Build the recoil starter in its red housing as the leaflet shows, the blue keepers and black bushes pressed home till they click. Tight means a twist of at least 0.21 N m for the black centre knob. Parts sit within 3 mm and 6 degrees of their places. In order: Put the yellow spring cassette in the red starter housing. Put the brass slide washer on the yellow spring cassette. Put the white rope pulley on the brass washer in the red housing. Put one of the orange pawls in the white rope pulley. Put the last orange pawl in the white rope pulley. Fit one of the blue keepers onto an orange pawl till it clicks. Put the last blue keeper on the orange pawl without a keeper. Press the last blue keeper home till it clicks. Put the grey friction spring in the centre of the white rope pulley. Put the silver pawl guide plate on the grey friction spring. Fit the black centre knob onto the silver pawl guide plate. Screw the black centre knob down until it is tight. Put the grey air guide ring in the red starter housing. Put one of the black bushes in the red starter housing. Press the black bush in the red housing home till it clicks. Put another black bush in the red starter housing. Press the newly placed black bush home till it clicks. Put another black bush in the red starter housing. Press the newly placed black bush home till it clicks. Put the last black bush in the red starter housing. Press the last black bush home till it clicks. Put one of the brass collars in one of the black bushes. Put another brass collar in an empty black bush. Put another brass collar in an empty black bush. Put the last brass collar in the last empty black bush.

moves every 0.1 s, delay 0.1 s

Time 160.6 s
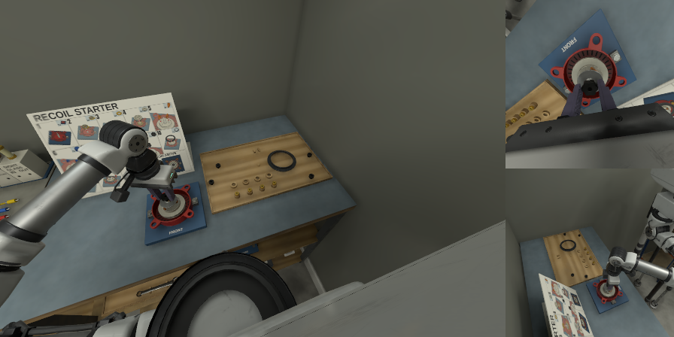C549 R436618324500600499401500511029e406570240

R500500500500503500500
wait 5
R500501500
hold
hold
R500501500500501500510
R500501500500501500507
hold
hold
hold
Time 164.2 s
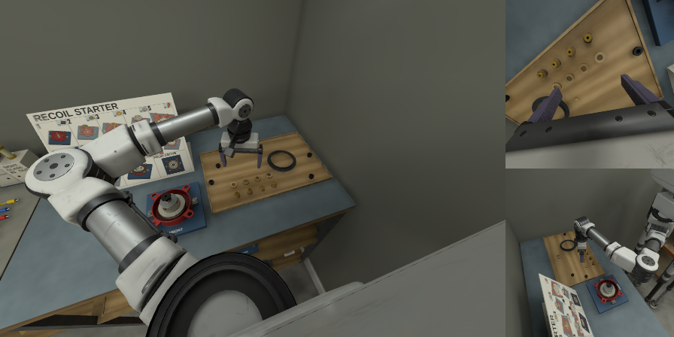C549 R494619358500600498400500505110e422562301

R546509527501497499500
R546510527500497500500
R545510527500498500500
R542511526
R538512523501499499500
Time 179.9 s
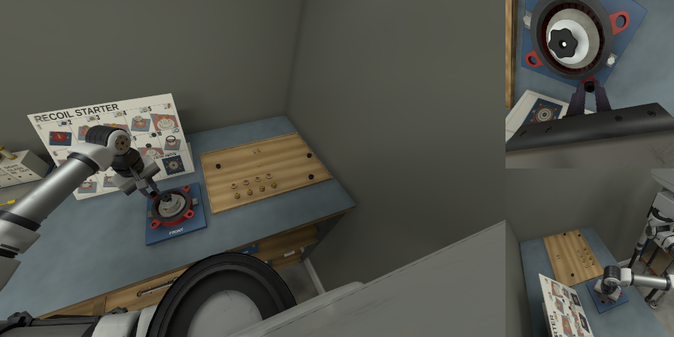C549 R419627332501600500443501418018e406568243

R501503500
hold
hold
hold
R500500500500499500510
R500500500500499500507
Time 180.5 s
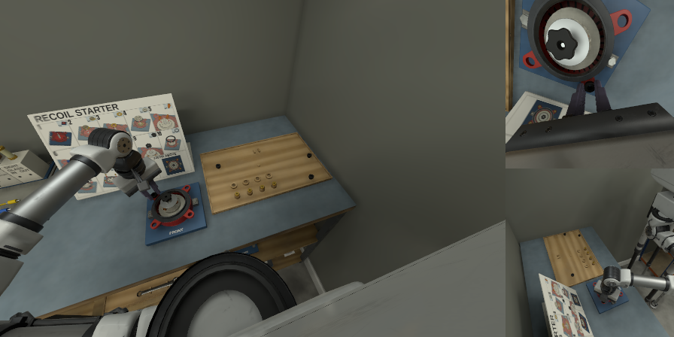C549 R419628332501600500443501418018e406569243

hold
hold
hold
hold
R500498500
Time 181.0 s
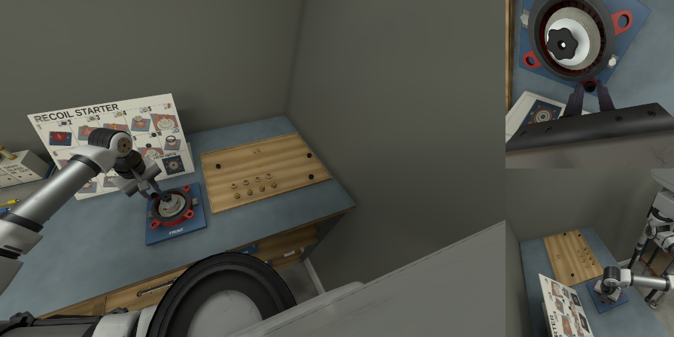C549 R419628332501600500444501417025e406569243

R500493500
R500492500500500500488
hold
hold
hold
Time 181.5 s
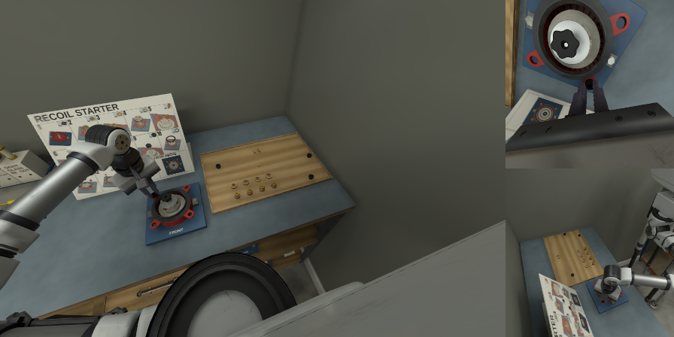C549 R419626332501600500444501417013e406567243

R500501500
R500504500
R500508500
R500511500
R500516500
R500520500
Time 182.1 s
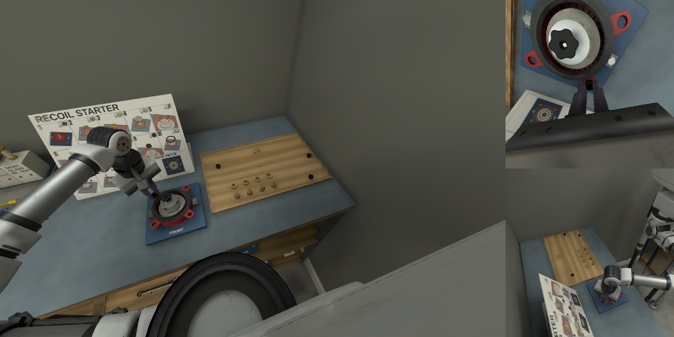C549 R419627333501600501444501417013e405568243

R500522500
hold
R500517500
R500509500
R500503500
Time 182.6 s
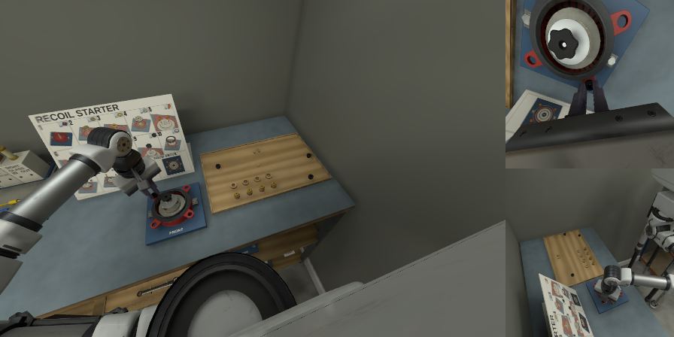C549 R419627333501600501444501417013e405568243

R500498500
R500496500500500500512
hold
hold
hold
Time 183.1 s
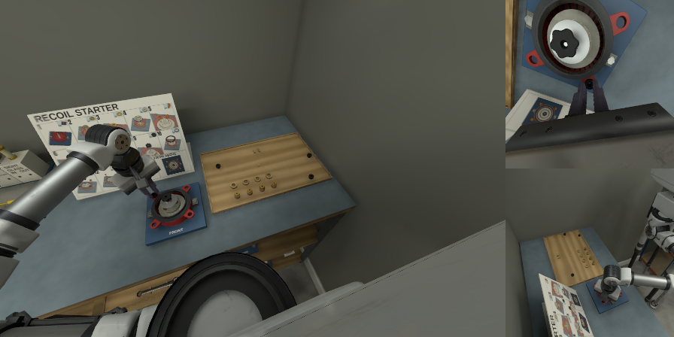C549 R419626332501600500444500417013e406567243

hold
hold
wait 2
R500504500
R501508500500500500483
R501506500
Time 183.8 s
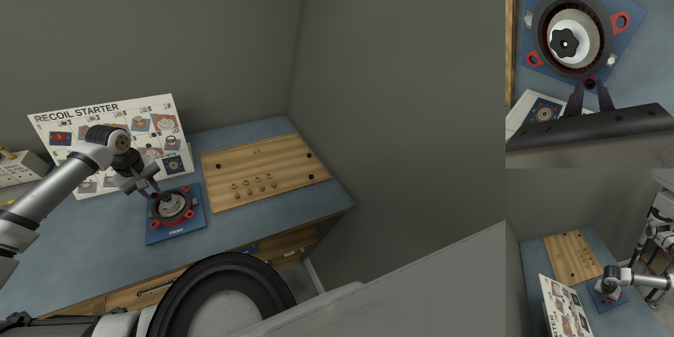C549 R419626332501600500444500417025e406567243

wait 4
R500500500
R500499500
R500497500
hold
hold
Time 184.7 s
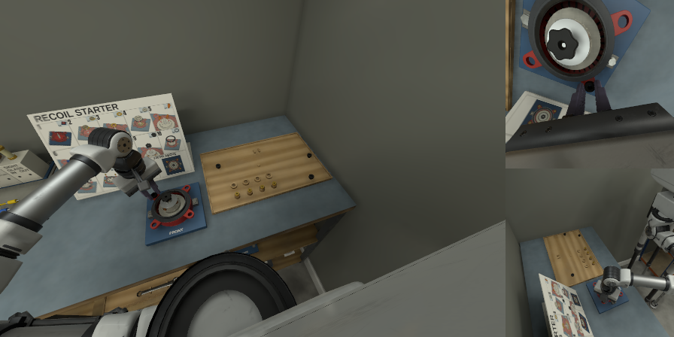C549 R419628332501600500444500417018e406568243

R500498500
R500500500500500500510
R500500500500500500508
hold
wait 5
R500494500
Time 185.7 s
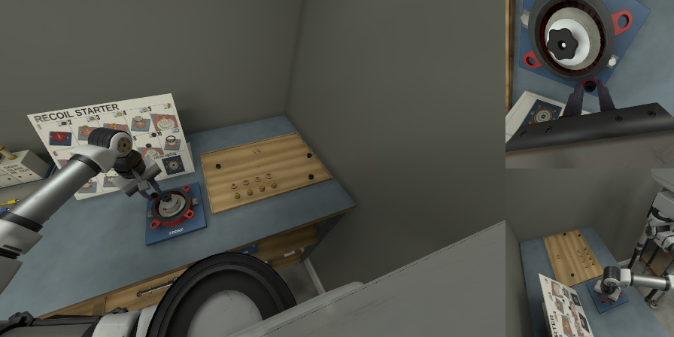C549 R419628332501600500444500417026e406568243

R501487501500500500508
R507482505
R515482512
R525489521500501500500
R533497529
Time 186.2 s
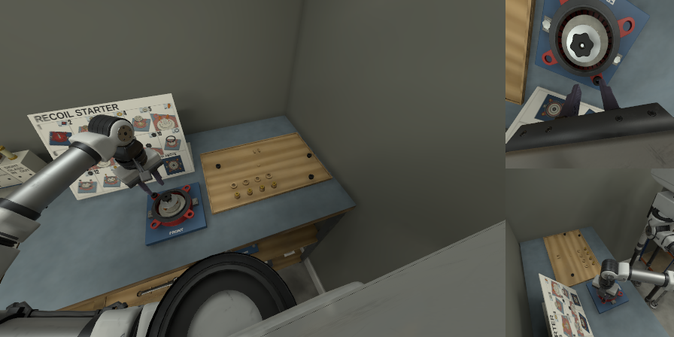C549 R424621336501600500444500417034e406565246

R538503533500501500500
R539507534
R539508533500501500500
R539509533
R538509533500501500500
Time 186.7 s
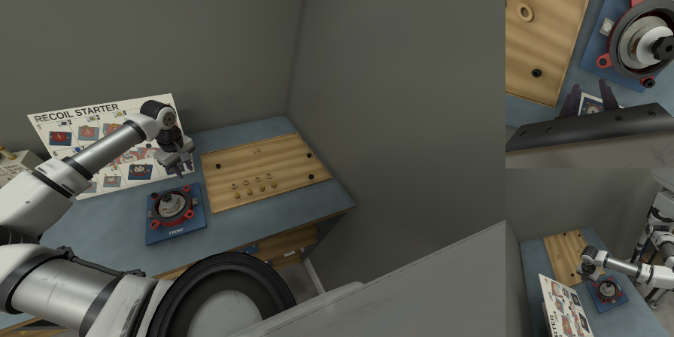C549 R444623353500600499442500418034e408564268

R538509532
R535510530501501499500
R530511526
R523512520
R517512515500501500500
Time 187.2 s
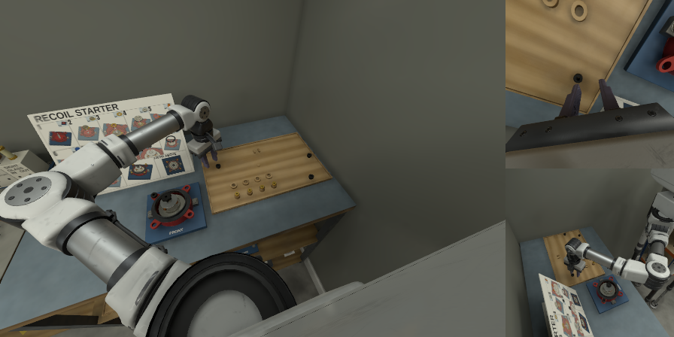C549 R463629369501600499441500419034e415566291

R510511509
R505508503
R501504501
R500501500
hold
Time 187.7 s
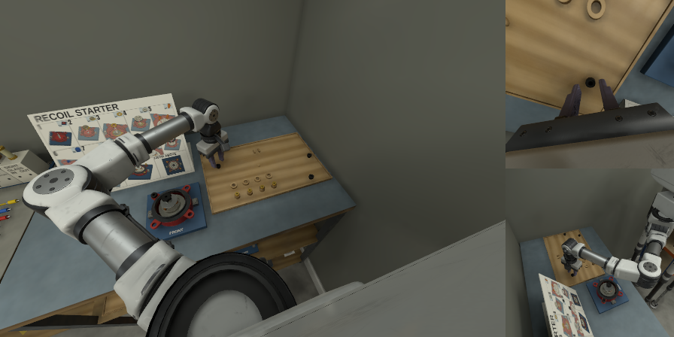C549 R467633372501600499440500420034e418569296

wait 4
R499504500
R499508500
R499510500
R500509500
R500506500
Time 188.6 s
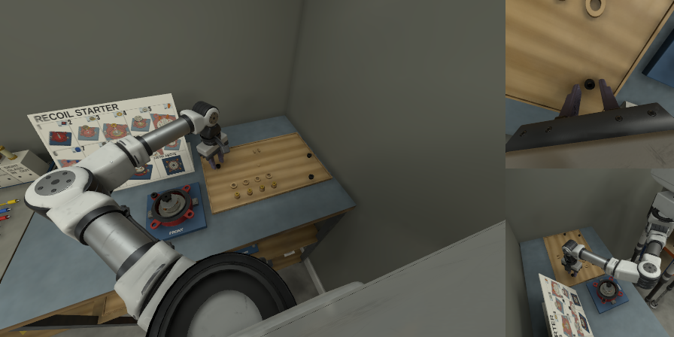C549 R466636372501600499440500420034e418570296

hold
hold
R500500500500500500475
hold
hold
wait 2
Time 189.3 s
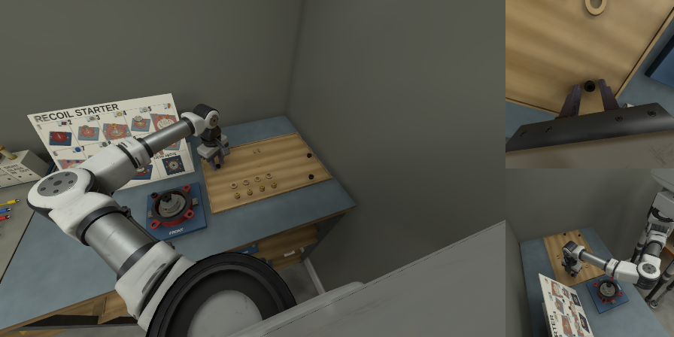C549 R466637372501600499440500420029e418571296

hold
hold
hold
R500494500
R500487498e499498498
R499480493
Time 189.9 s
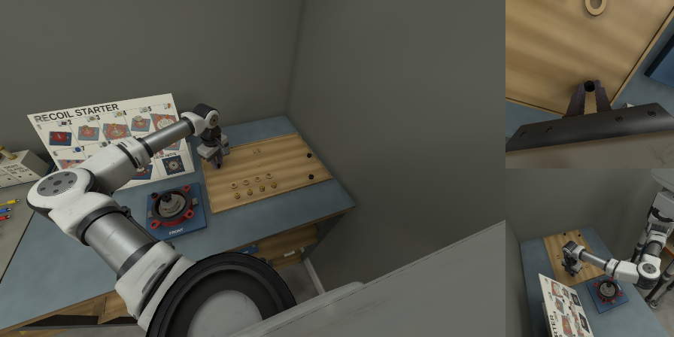C549 R466636372501600499440500420019e418570296

R497477485
R493477471500499500500
R490480459
R488485452500499500500
R488488450
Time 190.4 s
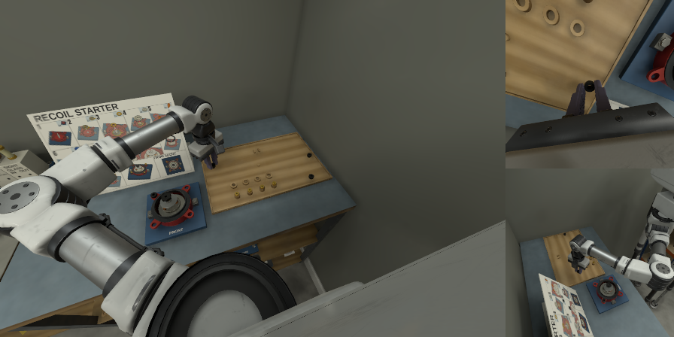C549 R463625361501600500441501419019e413565285

R488489450499499500500
R488490450
R488491450499499500500
R488493450499498500500
R489497454
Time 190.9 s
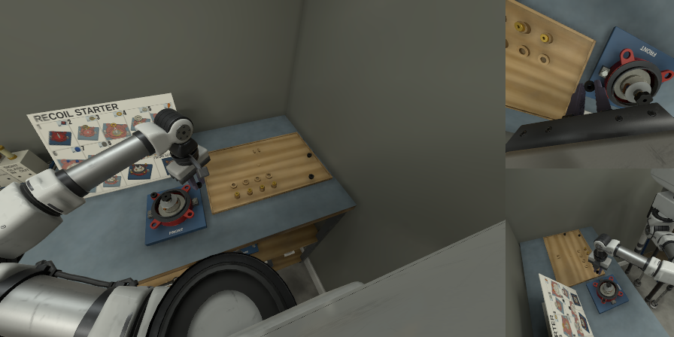C549 R457619334501600500443501418019e407561258

R491502461
R494511473
R496516485
R498515494
R499510499
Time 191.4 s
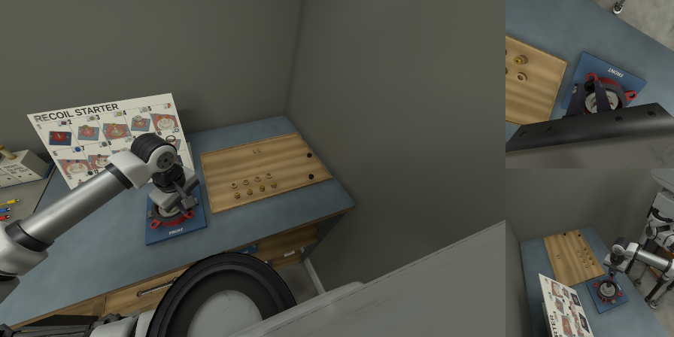C549 R453622316501600500444500417019e406564238

R500505500
hold
hold
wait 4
R500502500
R499504501
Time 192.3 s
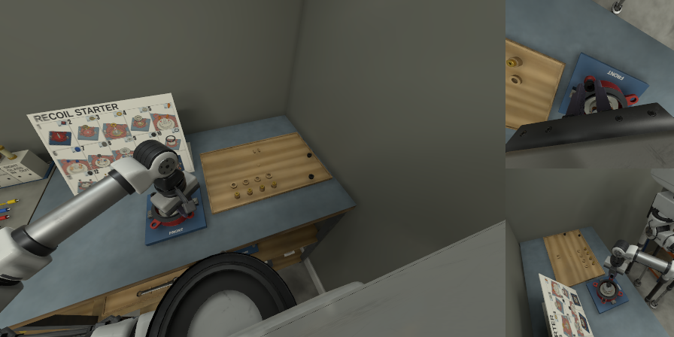C549 R452624315501600500444500417019e406565238

R499504501
R500505500
R500505500
R500505500
R500503500
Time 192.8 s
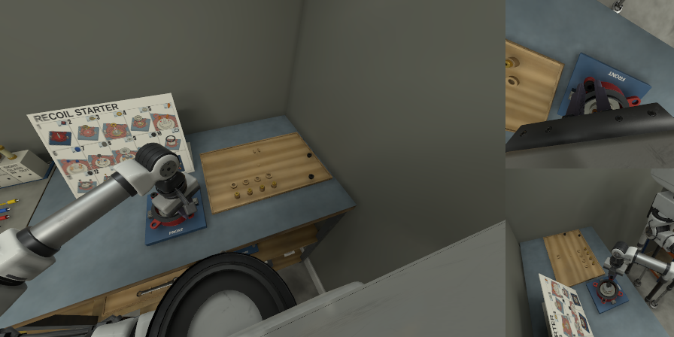C549 R452627316501600500444500417019e406566238

hold
hold
R500501500500500500510
R500501500500500500507
hold
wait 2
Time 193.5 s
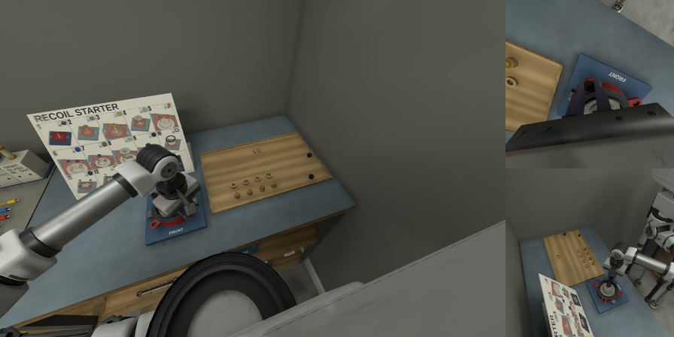C549 R452628316501600500444500417025e406567238

hold
R500497500
R500493500
R500492500500500500487
hold
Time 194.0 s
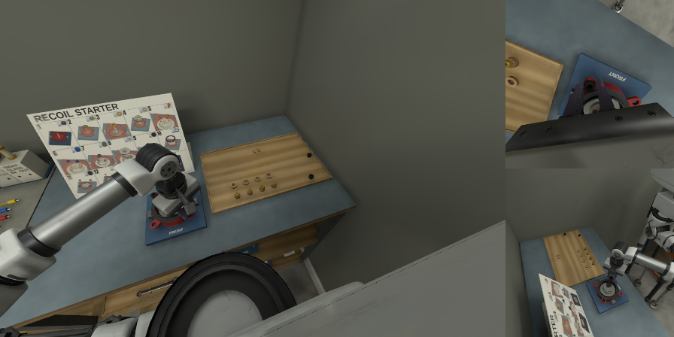C549 R452626316501600500444500417026e406566238

hold
hold
R500502500
R500505500
R500508500
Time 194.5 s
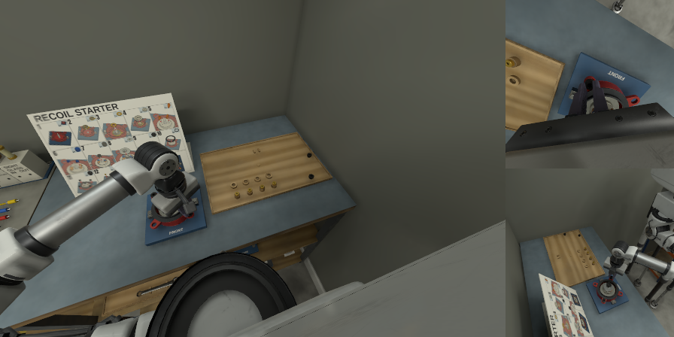C549 R452626316501600500444500417013e406566238

R500511500
R500516500
R500520500
R500522500
R499502502500500500500
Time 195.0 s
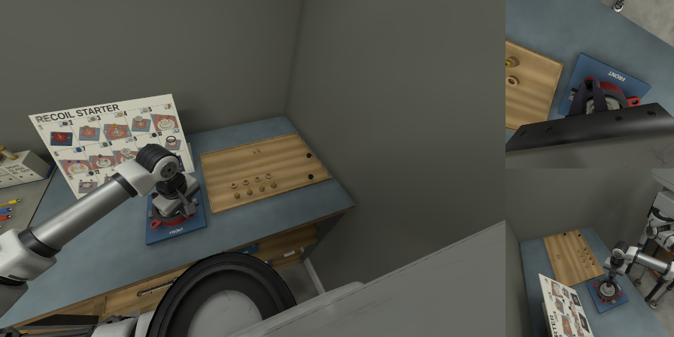C549 R452627317500600501444501417013e406567239

hold
hold
hold
hold
hold
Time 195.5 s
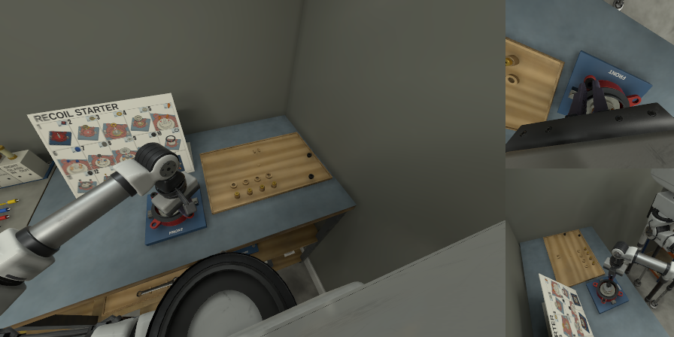C549 R452626316500600501444501417013e406566238

R500501500
R500500500
R500501499
R501503498
R502504498500500500496
R502505498
hold
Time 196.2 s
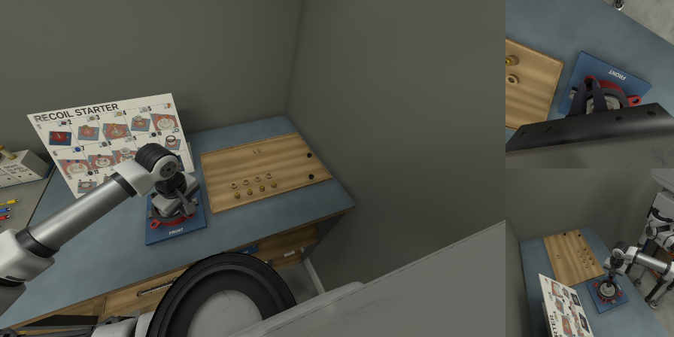C549 R452626316500600501444501417012e406566238

hold
hold
hold
R503504500
R503502500
hold
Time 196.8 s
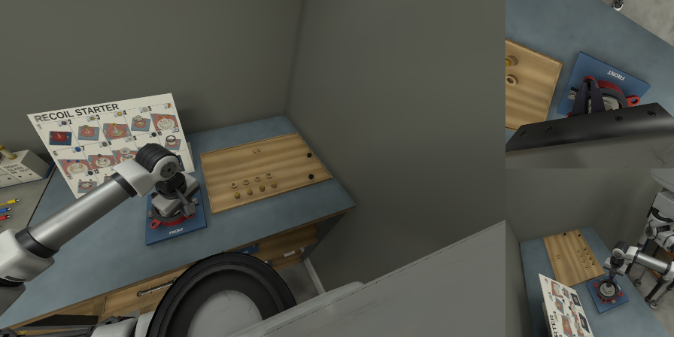C549 R452626316499600501444500417007e406566238

R502501500
hold
hold
R501500500
R501498499500500500519
hold
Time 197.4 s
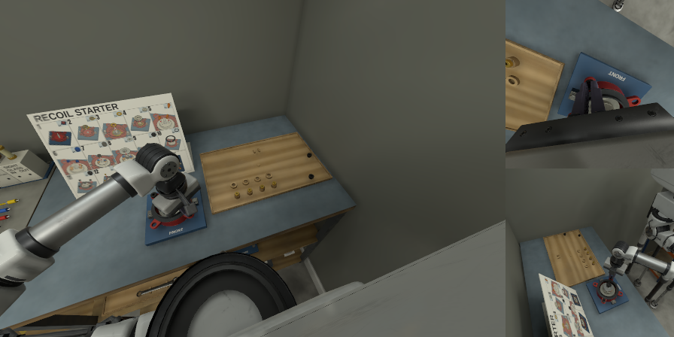C549 R452626316500600501444501417006e406566238

hold
hold
hold
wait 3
R500503500
R500506500500500500483
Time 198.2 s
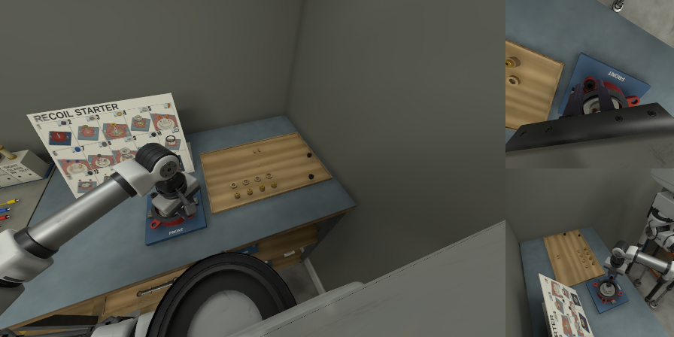C549 R452626315500600501444500417026e406566237

R500505500
hold
hold
hold
hold
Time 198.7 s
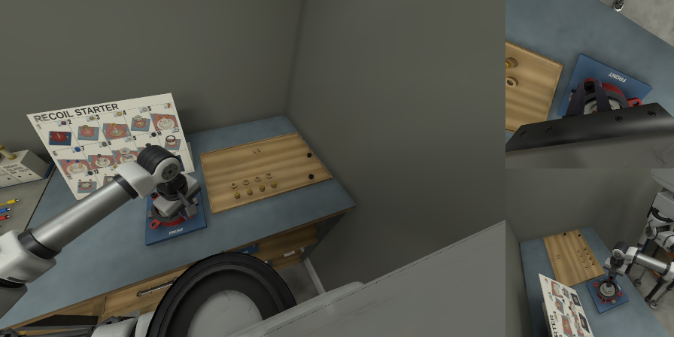C549 R452628315500600501444501417019e406566237

hold
R500498500
R500497500
hold
hold
R500498500
R500500500500500500510
R500500500500500500508
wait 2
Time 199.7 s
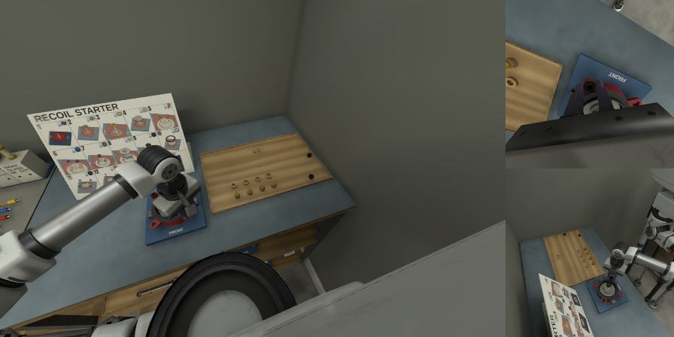C549 R452628316500600501444501417028e406566238

hold
hold
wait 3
R500493500
R502486501500500500508
R510481504
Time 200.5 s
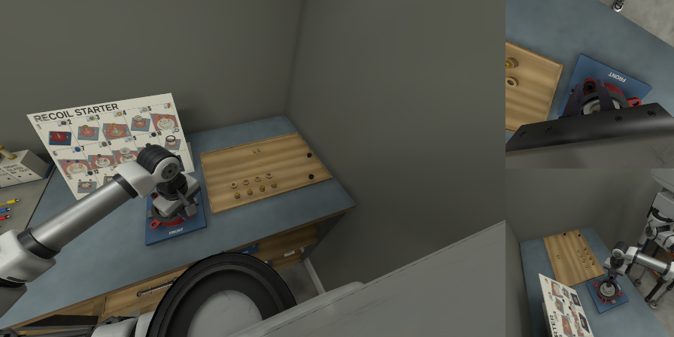C549 R452626315500600501444500417026e406566237

R520481508500499500500
R534487514500498499500
R545495519500498499500
R550501520500498500500
R550504520500497500500
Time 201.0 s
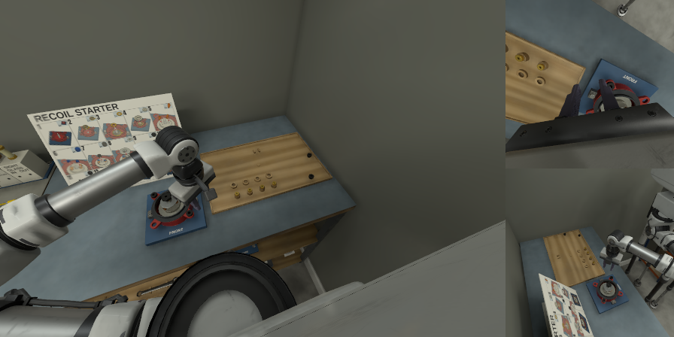C549 R466619321500600501446501416034e407560253

R550504520500497499500
R550504521500497499500
R550505520500497499500
R550505520500496499500
R550505520500496500500
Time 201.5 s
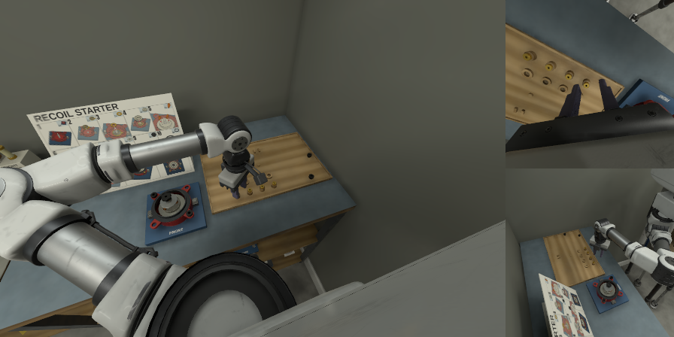C549 R494621332500600500450500413034e416556287

R550505520501497500500
R550505520501497499500
R550504521501497499500
R549504520500497499500e542506540
R549505520500497500500e542507536
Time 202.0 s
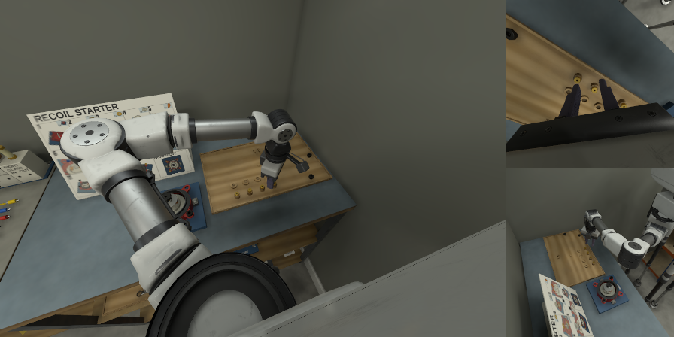C549 R521624343500600500457500410034e436555315

R549506520500497500500
R549505520501497499500
R546506519501498499500
R541508517501498500500
R532510514
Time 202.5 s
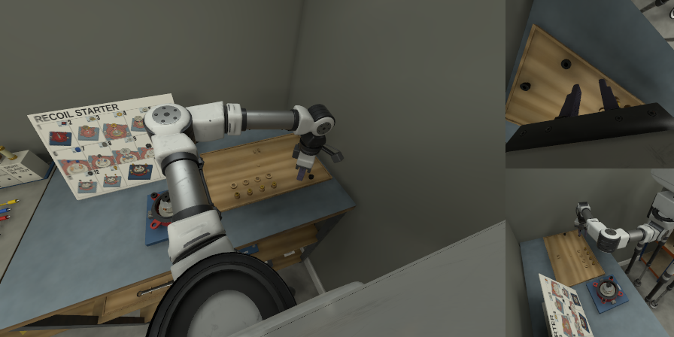C549 R548628354500600500461500408034e461559331

R523511510500499499500
R513510506
R506508503
R502504501
R501501500
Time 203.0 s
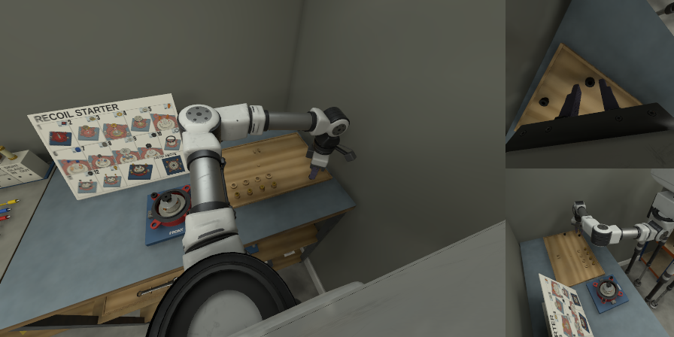C549 R559633358500600500463500407034e472562336

hold
hold
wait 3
R498505500
R497509500
R498510500
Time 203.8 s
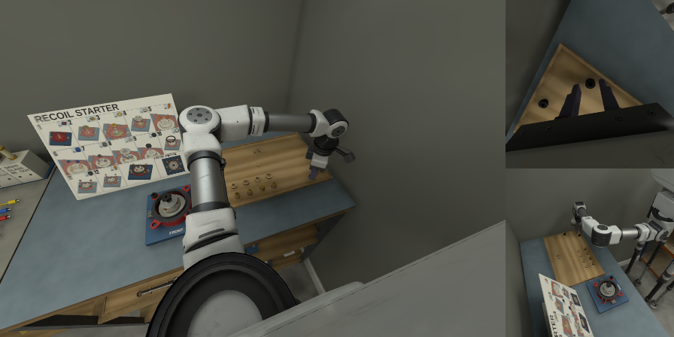C549 R559635358500600500463500407034e472563336

R500508500
R500505500
hold
R500501500
R500500500500500500474
R500500500
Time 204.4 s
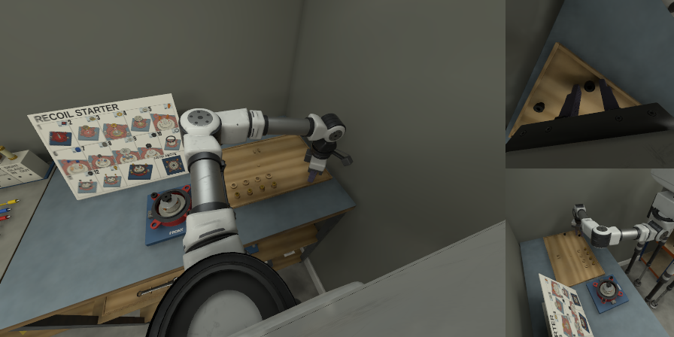C549 R558638358501600500463500407034e472565336

hold
hold
hold
hold
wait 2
R500494500
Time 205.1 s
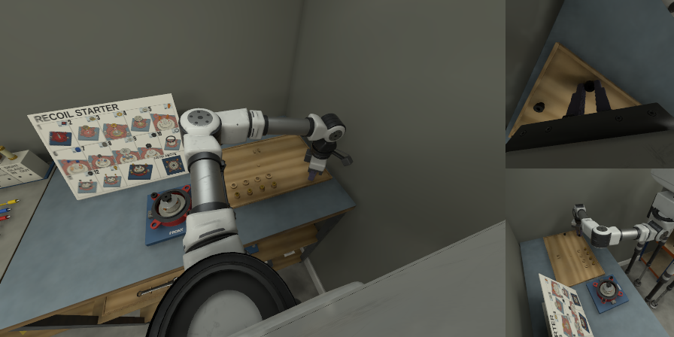C549 R558637358500600500463500407018e472565336

R499487499
R493481497500498500500
R485477494500496500500
R471480489500493500500
R459485484500491500500
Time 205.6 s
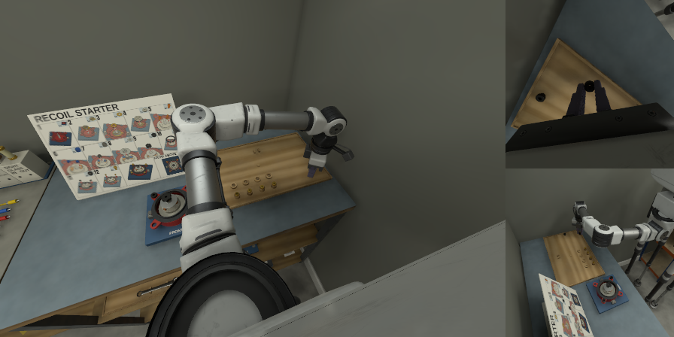C549 R555630357501600500466501406018e468560334

R452490481499489500500
R451492481499488501500
R451494481500487501500
R451495480500485500500
R450495480499484500500
